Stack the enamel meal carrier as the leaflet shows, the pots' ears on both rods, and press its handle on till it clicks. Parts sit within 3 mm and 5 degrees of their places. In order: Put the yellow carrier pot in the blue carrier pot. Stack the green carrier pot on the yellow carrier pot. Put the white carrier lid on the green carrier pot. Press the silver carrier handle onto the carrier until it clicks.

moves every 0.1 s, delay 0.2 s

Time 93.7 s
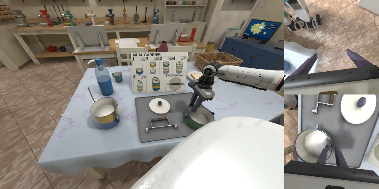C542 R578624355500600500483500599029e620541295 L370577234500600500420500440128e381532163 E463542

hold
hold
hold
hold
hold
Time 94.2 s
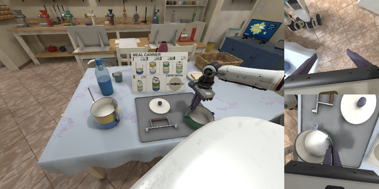C542 R578624355500600500483500599004e620541295 L370577234500600500420500440128e381532163 E463542

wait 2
R500493500
R498485500500501500500
R490476500500502500500
R480469500500503500500
R468468500499505500500
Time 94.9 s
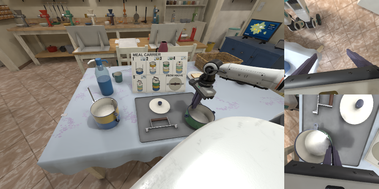C542 R577618355500600501485500599004e620541295 L370577234500600500420500440128e381532163 E463542

R459470499499507500500
R455471500500508500500
R454471500500508500500
R454471500499508500500
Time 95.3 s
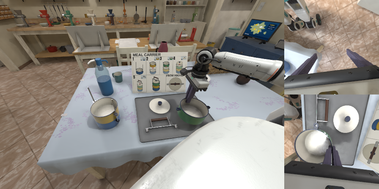C542 R560605355500600501495499600004e615539304 L370577234500600500420500440128e381532163 E463542

R454472500499507500500
R454472500500507500500
R454471500500508500500
R454471500499508501500
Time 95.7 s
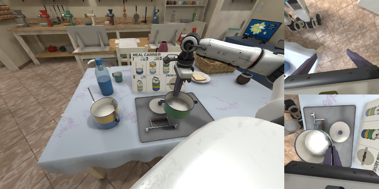C542 R540593355501600500506500600004e604535317 L370577234500600500420500440128e381532163 E463542

R454471500499508501500e465483524
R455471500500507500500
R455471500500507500500
R454472499500508500500
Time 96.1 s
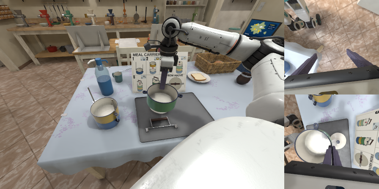C542 R520580355501600500518500598004e588528328 L370577234500600500420500440128e381531163 E463542

R454472500500508500500
R453473500500508501500
R452476500500508501500
R450482500500508500500
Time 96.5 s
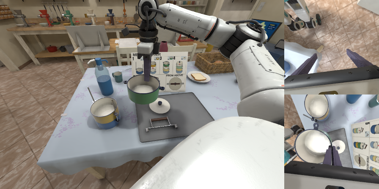C542 R500568355501600500531500595004e569521335 L370577234500600500420500440128e381531163 E463542

R449487500500508500500e450486501
R447494500500508501500e450489498
R448500500501508501500e451493495
R452506500501508501500e453498494
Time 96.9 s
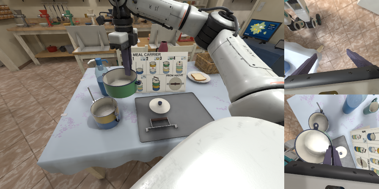C542 R478562355501600499542500591004e546515335 L370577234500600500420500440128e381532163 E463542

R457509501500507501500e460501492
R470508501500504501500
R482506501500502501500
R492503501500501501500
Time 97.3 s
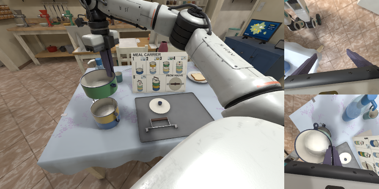C542 R460565355501600500551500586004e529515332 L370577234500600500420500440128e381532163 E463542

hold
hold
hold
hold
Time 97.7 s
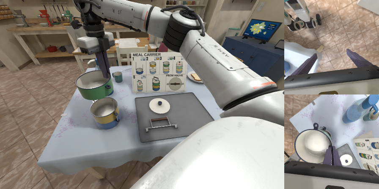C542 R458566355501600500552500585004e526515331 L370577234500600500420500440128e381532163 E463542

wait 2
R500506499
R500514499499500501500
R500524500
R500530500
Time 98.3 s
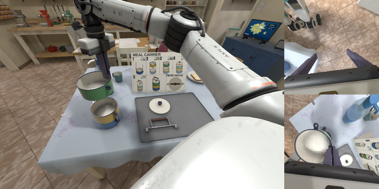C542 R458570355500600500552500585004e527517332 L370577234500600500420500440128e381532163 E463542

R500528499
R499521499
R500515500
R500512500
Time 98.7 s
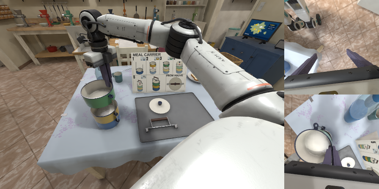C542 R457581355500600500552500585004e529522334 L370577234500600500420500440128e381532163 E463542

R500512500
R500515500
R500519499
R500520499
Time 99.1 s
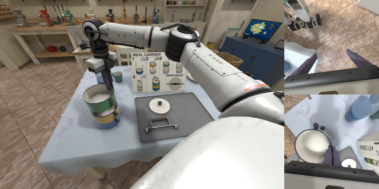C542 R457588355500600500552500585004e529525335 L370577234500600500420500440128e381532163 E463542

R500516500
R500511500
hold
R500501499
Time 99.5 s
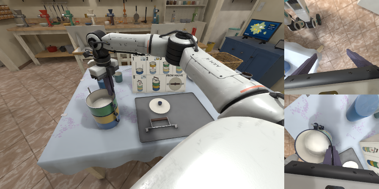C542 R457595355500600500552500585004e530529335 L370577234500600500420500440128e381532163 E463542

hold
hold
R500501499500501500522
hold
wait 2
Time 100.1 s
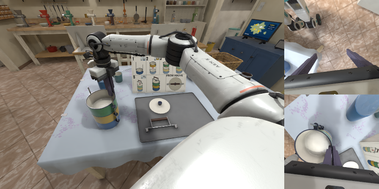C542 R457595355500600500553500585004e530529335 L370577234500600500420500440128e381532163 E463542

hold
hold
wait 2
R500494501
R500486501
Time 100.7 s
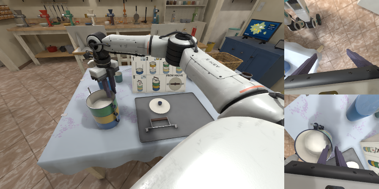C542 R457595355500600500553500585026e530529335 L370577234500600500420500440128e381532163 E463542

R500472500
R503463500500502500500
R519470503500505500500
R537484506500506500503
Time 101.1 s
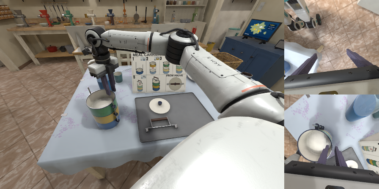C542 R458587355500600500553500585026e530524335 L370577234500600500420500440128e381532163 E463542

R548496509500507500500
R550505509499507500506
R550514508499507499500
R548520508499507499510
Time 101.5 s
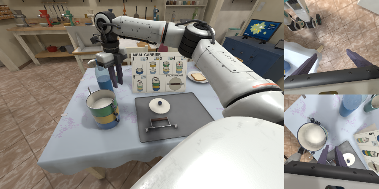C542 R474581358499600500561500579026e548523337 L370577234500600500420500440128e381532163 E463542

R546525508500507499500
R545528508500506499515e541510494
R544529507500506500500
R544528508500507500504
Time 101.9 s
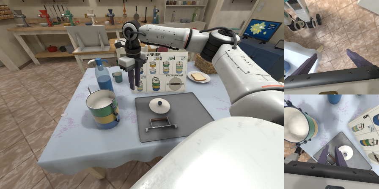C542 R494590362500600500569500573040e567528336 L370577234500600500420500440128e381532163 E463542

R545528508500507499500
R545528508500507500503
R542526507500506500500
R537523506500505500500
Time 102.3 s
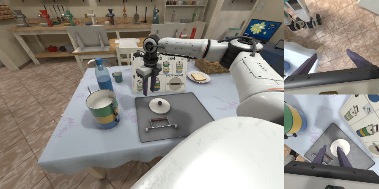C542 R514603365500600500576500565049e583534331 L370577234500600500420500440128e381532163 E463542

R526517505500504500500
R516511503500502499500
R507504501500501499500
R502501500
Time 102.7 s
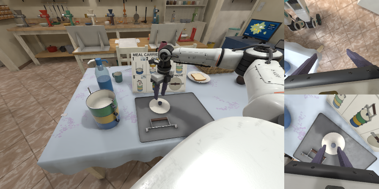C542 R528611367500600500580500560048e591536327 L370577234500600500420500440128e381532163 E463542

hold
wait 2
R500504500
R500510501
R500517501
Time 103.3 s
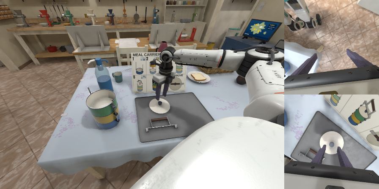C542 R529612367500600500580500559048e592537327 L370577234500600500420500440128e381532163 E463542

R500522500
R500524500
R500523500
R500518500
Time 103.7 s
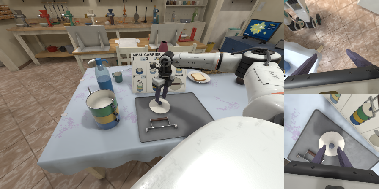C542 R529620368500600500580500559048e590539328 L370577234500600500420500440128e381532163 E463542

R500512500
R500506500
hold
hold
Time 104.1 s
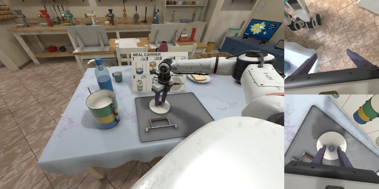C542 R529627368500600500580500559048e590540328 L370577234500600500420500440128e381532163 E463542

R501500500500500500460
R500500501500500500460
R500500500500500500460
R500500500500500500460
R500500500500500500473
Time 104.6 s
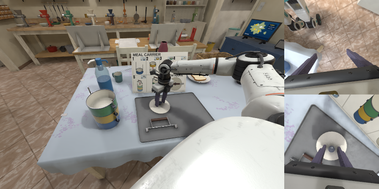C542 R529627368500600500580500559036e590540328 L370577234500600500420500440128e381532163 E463542

hold
R500500500
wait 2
R500494500
R499487500e502493500
R494476498
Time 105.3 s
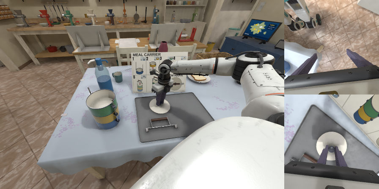C542 R529627368500600500580500559027e590540328 L370577234500600500420500440128e381532163 E463542

R486468495
R476465492
R468466490
R465465488
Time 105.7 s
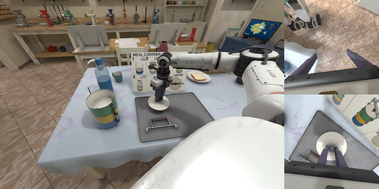C542 R523614366500600500580500559027e588536329 L370577234500600500420500440128e381531163 E463542

R466463488
R468461489
R469461490
R470460490e474482507
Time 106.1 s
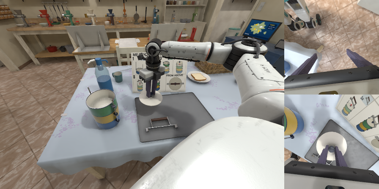C542 R509598361500600500580500559027e578531333 L370577234500600500420500440128e381531163 E463542

R470460490e474479505
R468462489
R466465489
R462469488
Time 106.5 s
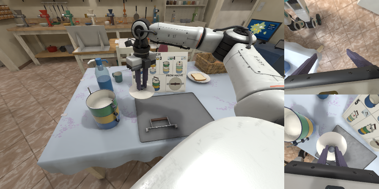C542 R495581356500600500580500559027e566524336 L370577234500600500420500440128e381532163 E463542

R459475486
R456482485
R454487485
R452494485
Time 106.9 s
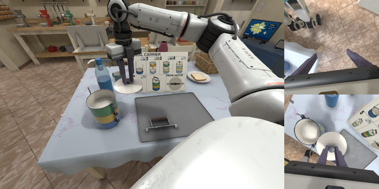C542 R478570350501600500580500559027e549517336 L370577234500600500420500440128e381531163 E463542

R452499484
R456503485
R462503487
R472503491
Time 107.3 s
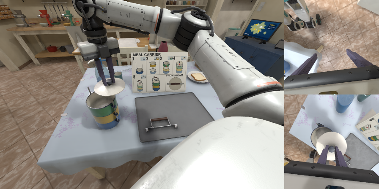C542 R457569343501600500580500559027e530516333 L370577234500600500420500440128e381531163 E463542

R483501495
R493500498
R498500499500500500500
hold
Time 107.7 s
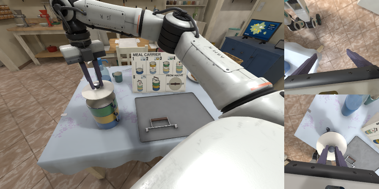C542 R449570341500600500580500559027e522516330 L370577234500600500420500440128e381531163 E463542

hold
hold
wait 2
R500505501
R499511501
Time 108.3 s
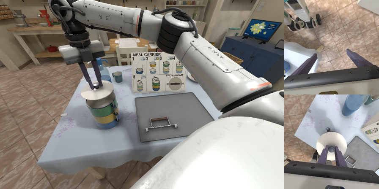C542 R449570341501600500580500559027e521516330 L370577234500600500420500440128e381532163 E463542

R499519501
R500524500
R500521500
R500514500
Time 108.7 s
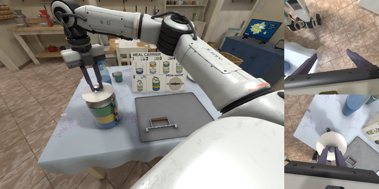C542 R448576341501600500580499559027e522520331 L370577234500600500420500440128e381532163 E463542

R500509500
R500508500
R500505500
hold
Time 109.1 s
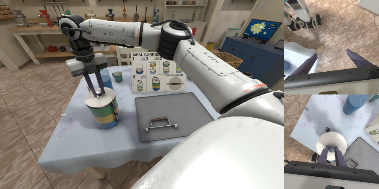C542 R448583341501600500580500559027e522522332 L370577234500600500420500440128e381532163 E463542

hold
R500500500500500500519
hold
hold
hold
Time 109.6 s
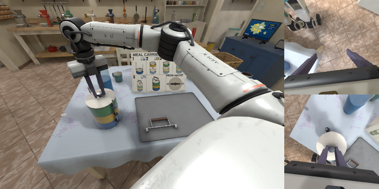C542 R448583341501600500580500559028e522522332 L370577234500600500420500440128e381532163 E463542

hold
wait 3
R500494500
R503488500
R513482499498502499500
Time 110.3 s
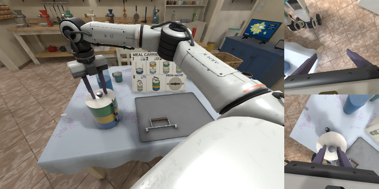C542 R448583341501600500580500559046e522522332 L370577234500600500420500440128e381532163 E463542

R525479497494504498504
R538480496491505497500e527491507
R547484496490506496509
R552491496489507495500
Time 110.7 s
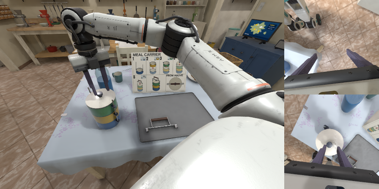C542 R456575340502600494583501556046e530518334 L370577234500600500420500440128e381531163 E463542

R553496495488507495507
R552502495488507494500e539504504
R551508495488507494512e540503501
R547518495487508494500e536510501
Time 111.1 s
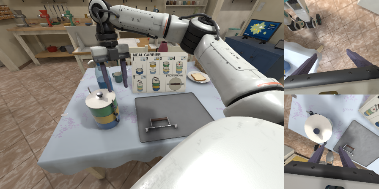C542 R478572338507597478588504547062e548520337 L370577234500600500420500440128e381532163 E463542

R543526495487508495513
R538534495488507495500
R534538496489506495512
R531539496489507495500
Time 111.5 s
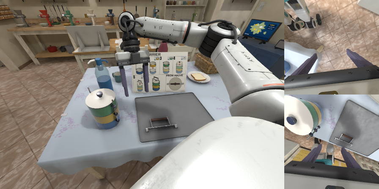C542 R498580336510591460593505535087e563526337 L370577234500600500420500440128e381532163 E463542

R531539496489507495513
R531540497489507495500
R530539497489507496511
R528536497490506496500
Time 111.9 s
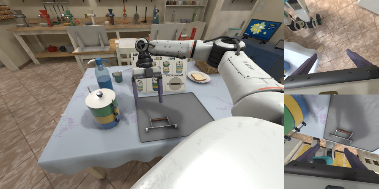C542 R512598334512582444597503525112e570535336 L370577234500600500420500440128e381532163 E463542

R525532497492505496503
R518523498494504497500
R511514499497502498500
R505506500499501499500
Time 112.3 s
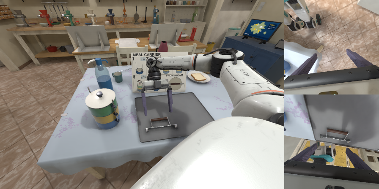C542 R524613333511572432599501516126e573542335 L370577234500600500420500440128e381532163 E463542

hold
hold
hold
hold
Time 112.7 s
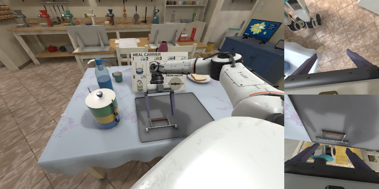C542 R526615333510571430599500514126e574543335 L370577234500600500420500440128e381532163 E463542

R500504500
R500510500
R499518500e493502502
R499523500e492506502
R500524500e493509501
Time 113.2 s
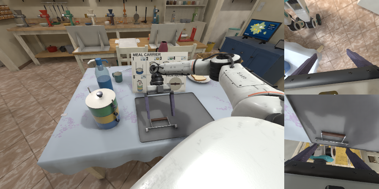C542 R525619333510571430599500514126e572544335 L370577234500600500420500440128e381532163 E463542

R500522500
R500518501
R500513500
R500506500
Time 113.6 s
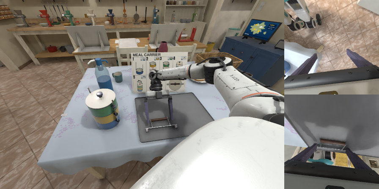C542 R525629333510570430599500514126e569548336 L370577234500600500420500440128e381532163 E463542

hold
hold
R500500500500500500460
R500500500500500500460
R500500500500500500460
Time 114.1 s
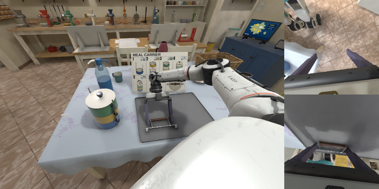C542 R525630333510571430599500514126e569549336 L370577234500600500420500440128e381532163 E463542

hold
R500500500500500500460
R500500500500500500490
R500500500500500500490
R500500500500500500490
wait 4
R500494500
R499486500
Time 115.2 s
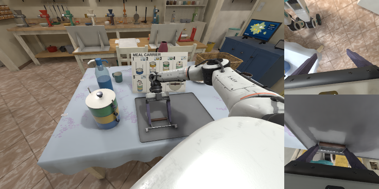C542 R525630333510571430599500514107e569549336 L370577234500600500420500440128e381532163 E463542

R497475501503501500500
R494467501506502499500
R490462502510504498500
R486461502514505497500
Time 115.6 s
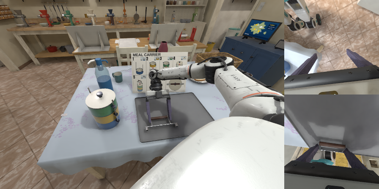C542 R525623333510573432599499513107e573544335 L370577234500600500420500440128e381532163 E463542

R485461503515506496500
R484461503515506496500
R484461503515505497500
R484461503516505497500
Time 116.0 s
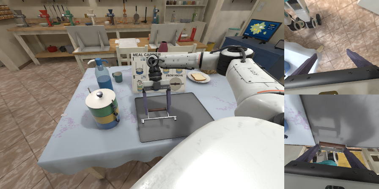C542 R519606334509585449600492504107e578535334 L370577234500600500420500440128e381532163 E463542

R482462503516506496500e493476500
R480464503516506496500e485476502
R478465503515506496500e482478502
R476465503515505497500
